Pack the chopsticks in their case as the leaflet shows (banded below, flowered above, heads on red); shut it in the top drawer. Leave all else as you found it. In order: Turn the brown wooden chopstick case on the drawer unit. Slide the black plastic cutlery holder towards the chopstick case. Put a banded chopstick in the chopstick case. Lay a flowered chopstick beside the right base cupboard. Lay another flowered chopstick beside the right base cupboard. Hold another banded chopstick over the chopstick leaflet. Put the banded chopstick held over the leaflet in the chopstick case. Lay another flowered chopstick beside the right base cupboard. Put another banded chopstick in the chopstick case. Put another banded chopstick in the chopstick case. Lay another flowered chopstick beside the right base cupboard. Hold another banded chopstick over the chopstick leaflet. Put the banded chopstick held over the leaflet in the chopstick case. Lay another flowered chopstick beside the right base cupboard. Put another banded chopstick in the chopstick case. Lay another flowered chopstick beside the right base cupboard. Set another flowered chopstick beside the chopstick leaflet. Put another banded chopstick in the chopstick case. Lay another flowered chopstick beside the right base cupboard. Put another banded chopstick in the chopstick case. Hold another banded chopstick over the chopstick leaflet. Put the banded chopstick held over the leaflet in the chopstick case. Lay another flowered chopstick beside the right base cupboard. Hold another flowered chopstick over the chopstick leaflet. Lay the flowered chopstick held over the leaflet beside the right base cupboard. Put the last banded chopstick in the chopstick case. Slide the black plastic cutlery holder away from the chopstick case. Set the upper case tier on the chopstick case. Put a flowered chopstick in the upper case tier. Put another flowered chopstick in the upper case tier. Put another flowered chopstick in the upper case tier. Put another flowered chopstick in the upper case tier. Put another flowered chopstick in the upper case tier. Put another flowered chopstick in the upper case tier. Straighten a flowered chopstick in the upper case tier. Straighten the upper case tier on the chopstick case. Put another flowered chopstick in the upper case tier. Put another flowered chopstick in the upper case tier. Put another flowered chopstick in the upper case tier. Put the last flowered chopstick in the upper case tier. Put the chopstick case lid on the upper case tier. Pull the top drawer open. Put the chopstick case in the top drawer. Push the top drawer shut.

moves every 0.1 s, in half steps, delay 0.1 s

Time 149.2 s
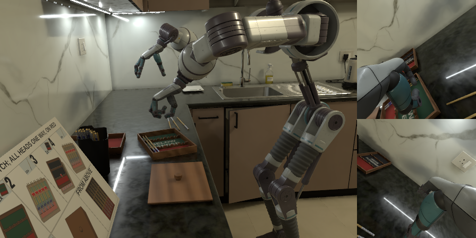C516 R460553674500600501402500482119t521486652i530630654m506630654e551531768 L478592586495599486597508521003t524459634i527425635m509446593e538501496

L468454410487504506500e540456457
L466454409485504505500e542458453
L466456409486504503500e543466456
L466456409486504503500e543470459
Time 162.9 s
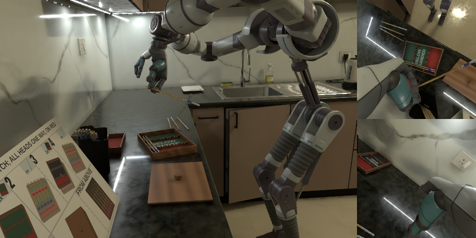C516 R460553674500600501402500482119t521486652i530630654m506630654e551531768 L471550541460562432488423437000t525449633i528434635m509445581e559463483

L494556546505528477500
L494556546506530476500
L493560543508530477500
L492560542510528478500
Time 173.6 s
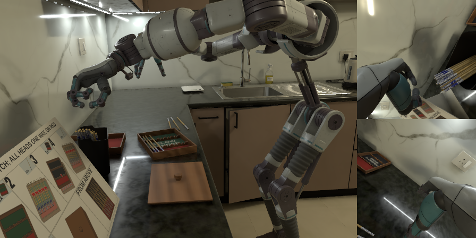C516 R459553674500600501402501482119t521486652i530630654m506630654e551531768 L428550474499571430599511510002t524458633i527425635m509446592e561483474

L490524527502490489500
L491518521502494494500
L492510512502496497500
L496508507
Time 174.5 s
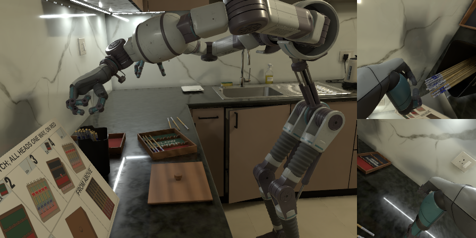C516 R460553674500600501402500482119t521486652i530630654m506630654e551531768 L425556480509572432598504518002t524458633i527425635m509446592e551484483

L514518504494518520500t500497499i500503499m500500498
L520526506494524527500t500499500i500501500m500500501
L520524506496526528500t500498499i500502499m500500499
L519524508496526528500t500501501i500499501m500500502
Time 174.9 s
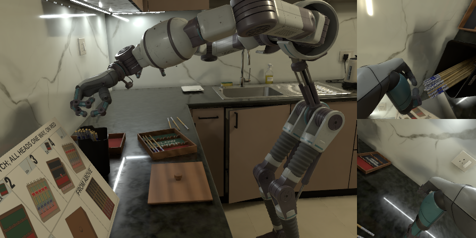C516 R460553674500600501402501482119t521486652i530630654m506630654e551531768 L427559481494570429598516507000t524456632i527427635m509446591e557487477

L517526506494524527500e551530459
L516526508494524527500e547530464
L515526507494526527500e545534467
L518528505494526527500
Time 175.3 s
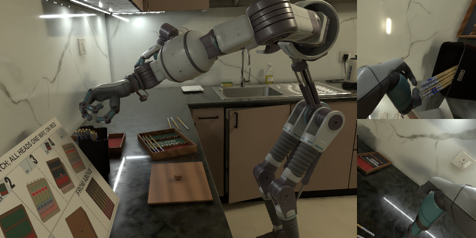C516 R460553674500600501402500482119t521486652i530630654m506630654e551531768 L429563482469564430593535490000t524457633i527426636m509446593e567492469

L519528503496526528500
L517528504496526528500
L516528505494526527500
L516528505493526529500
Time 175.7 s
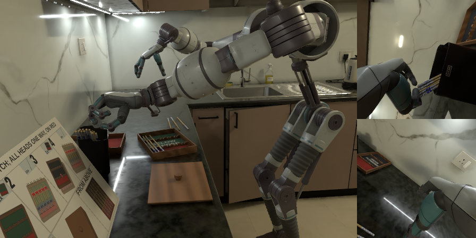C516 R460553674500600501402500482119t521486652i530630654m506630654e551531768 L432568484445554436582551473001t524457633i527426636m509446593e576502463

L515528503494524527500e529544488
L510526499496522524500e519536493
L502522497497518519500
L494522491497510512500
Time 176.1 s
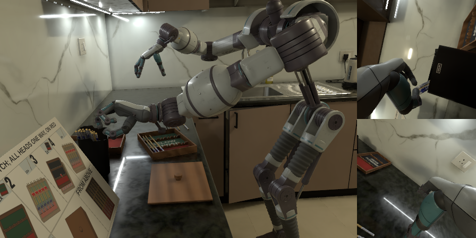C516 R460553674500600501402500482119t521486652i530630654m506630654e551531768 L433572485427540444566563459001t524457633i527426636m509446593e582510460

L484514487
L482512484
L484514485
L489510491
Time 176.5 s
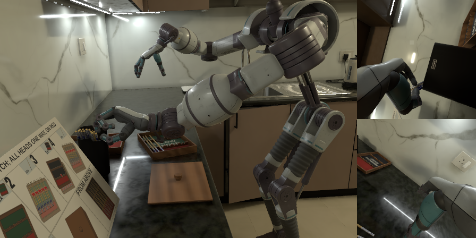C516 R460553674500600501402500482119t521486652i530630654m506630654e551531768 L431575483423535447560566455001t524457633i527426636m509446593e581514461

hold
hold
Li500501499
hold
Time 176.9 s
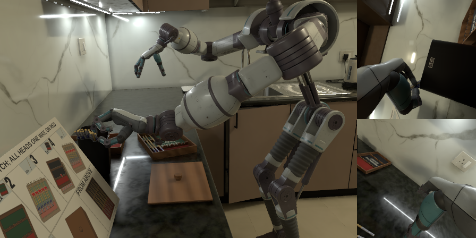C516 R460553674500600501402500482119t521486652i530630654m506630654e551531768 L430577482423535447560566455001t524457633i527426636m509446593e580515462

hold
Lt500496500
Lt500495500
hold
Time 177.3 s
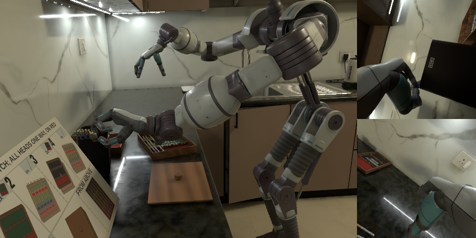C516 R460553674500600501402500482119t521486652i530630654m506630654e551531768 L430577482423535447560566455000t524457633i527427635m509446593e580515462

Lt500496500
Lt500497500
Lt500496500
Lt500501499m500500499
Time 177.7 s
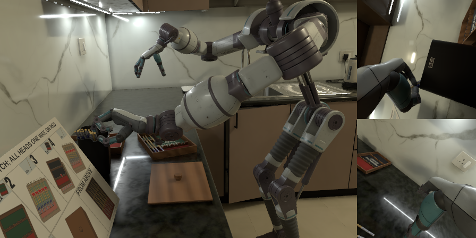C516 R460553674500600501402500482119t521486652i530630654m506630654e551531768 L430577482423535447560566455000t524451633i527427635m509446593e580515462

Lt500499498i500503499m500500497
Lt500499498i500504499m500501496
Lt500498499m500501496
Lm500500496
